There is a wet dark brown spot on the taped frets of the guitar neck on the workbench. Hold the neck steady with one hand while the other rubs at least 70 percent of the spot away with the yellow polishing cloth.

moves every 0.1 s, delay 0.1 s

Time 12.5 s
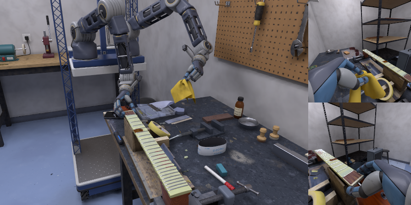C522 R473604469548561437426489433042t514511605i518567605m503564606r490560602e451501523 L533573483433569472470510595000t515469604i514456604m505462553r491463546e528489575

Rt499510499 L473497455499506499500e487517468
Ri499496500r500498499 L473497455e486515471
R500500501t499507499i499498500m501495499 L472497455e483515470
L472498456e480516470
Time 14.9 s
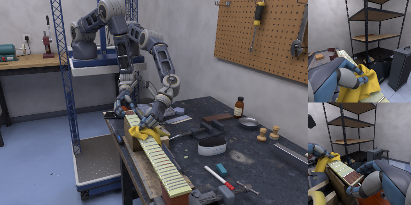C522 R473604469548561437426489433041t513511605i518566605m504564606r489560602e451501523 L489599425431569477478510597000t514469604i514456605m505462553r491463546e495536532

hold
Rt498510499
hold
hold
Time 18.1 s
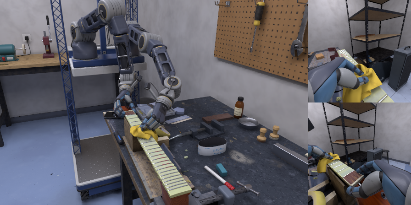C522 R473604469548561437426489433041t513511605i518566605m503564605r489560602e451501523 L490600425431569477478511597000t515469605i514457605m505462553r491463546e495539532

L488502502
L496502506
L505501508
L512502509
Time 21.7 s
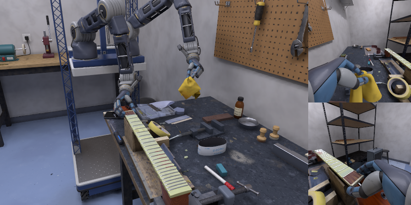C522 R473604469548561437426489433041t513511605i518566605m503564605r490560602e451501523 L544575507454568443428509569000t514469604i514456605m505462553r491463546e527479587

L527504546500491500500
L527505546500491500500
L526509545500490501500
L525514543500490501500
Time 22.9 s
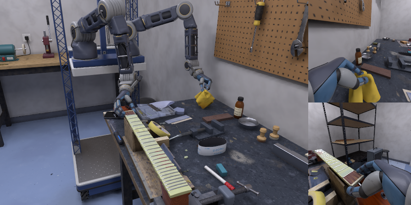C522 R473604469548561437426489433041t513511605i518566605m503564605r490560602e451501523 L572610552480567429406507533000t514469604i514456605m505462553r491463546e544501609

Ri498495500 L504540508500499499500t500489497i502510497
L502528506t500487495i502512495
L501514504t500489496i502510496
hold
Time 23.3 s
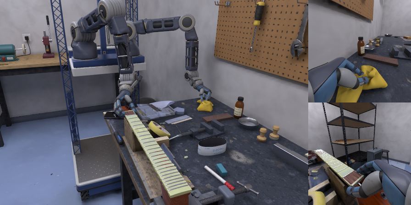C522 R473603469548561437426489433041t513511605i517567606m503564605r490560602e451501523 L574626555481567429406507532000t514469605i514457605m505462553r491463546e548519610

hold
hold
hold
L499499500
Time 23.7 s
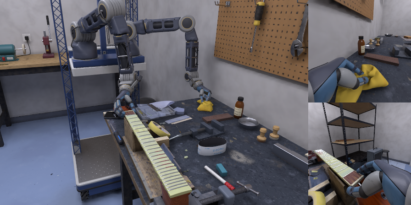C522 R473603469548561437426489433041t513511605i517567606m503564605r490560602e451501523 L574626555481567429406508532000t514469604i514456605m505462553r491463546e548520611

L499499499
hold
hold
hold
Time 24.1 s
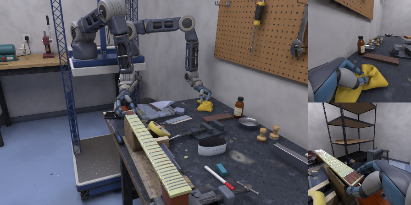C522 R473603469548561437426489433041t513511605i517567606m503564605r490560602e451501523 L574626555481567429406508532000t514469604i514456605m505462553r491463546e548520610

Rt499505500i499498500m500497500r500499500 Lt500491497i501507497m500500501r500501501
Rt500499500i500499500m500499500r500499500 Lt499500499i500498500m500501504r500501504
Rt500498500i500502500m500502500r500502500 Lt498510500i498487500m500502507r500502505
Rt500496500i500504500m500504500r500505500 Lt498513500i498483500m500500505r501503506
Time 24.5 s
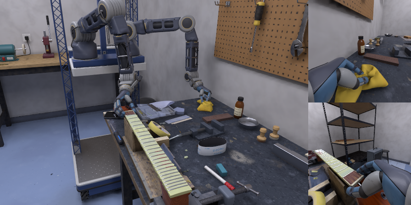C522 R473603469548561437426489433043t513510605i518567606m503564606r490560602e451501523 L574626555481567429406508532000t514469604i514455605m505463555r491465549e548520610

Rt500490500i500511500m500512500r500514500 Lt499513501i498484500m500500503r500502506
Rt499489499i500512499m500514499r500514500 Lt500507500i499491500m500500502
Rt500494499i500509499m500509499r500512500 Li500497500m500500502r500499502
Rt500499500i500501500
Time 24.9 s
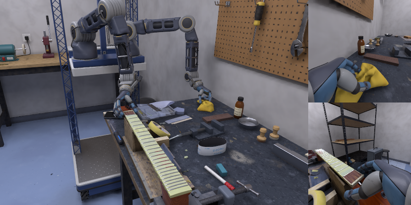C522 R473604469548561437426490433064t513501604i518578605m503577606r490573602e451502523 L574626555481567429406508532019t512482605i512438605m505464560r491467555e548520610

Li500501500m500500502
hold
R499492500 L499495506t500512500i500489500
R499481500 L498487514t500513500i500487500
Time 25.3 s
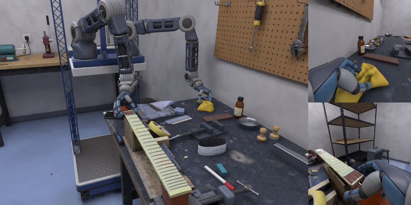C522 R473603469548561437426490433064t513501605i518578606m503578605r490577602e451500523 L574625556481567429406508532021t513484604i512437605m505464562r492466555e548519611

R497468501 L498477523
R494457502 L499467528
R489451502 L499459526
R483451503 L498453518
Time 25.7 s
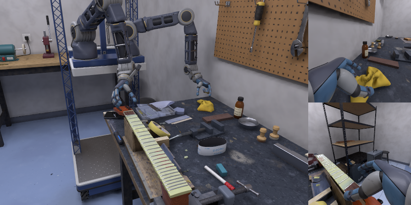C522 R471588469549561437426490433064t513501605i518578606m503578605r490577602e447490526 L574615565481567429406508532038t512495604i512426605m505464562r492466555e546510616

R482458504 L498455510
R485468504 L499465506
R489480502 L499478504
R495491501 L499490502
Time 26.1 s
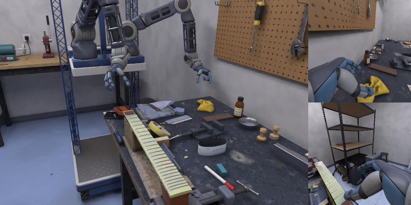C522 R465572470549561437426490433064t513501605i518578606m503578605r490577602e439473533 L573598569481567429406508532038t513495604i512426605m505464562r492466555e540493620

hold
hold
hold
hold
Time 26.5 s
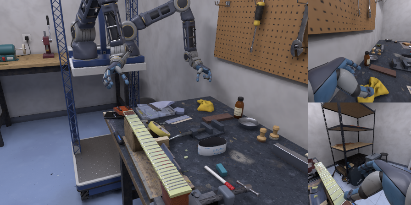C522 R464571470548561437426490433064t513501605i518578606m503578605r490577602e437471534 L573597569481567429406507532038t513495604i512426605m505464562r492466555e539491620

hold
hold
hold
hold
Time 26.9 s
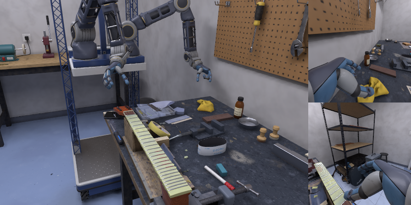C522 R464571470548561437426490433064t513501605i518578606m503578605r490577602e437471534 L573597569481567429406508532038t513495604i512426605m505464562r492466555e539491620

hold
hold
hold
hold
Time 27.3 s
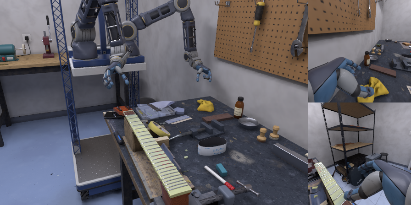C522 R464571470548561437426490433064t513501605i518578606m503578605r490577602e437471534 L573597569481567429406508532038t513495604i512426605m505464562r492466555e539491620

hold
hold
hold
hold
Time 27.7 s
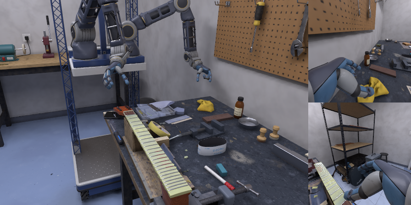C522 R464571470548561437426490433064t513501605i518578606m503578605r490577602e437471534 L573597569481567429406508532038t513495604i512426605m505464562r492466555e539491620

done
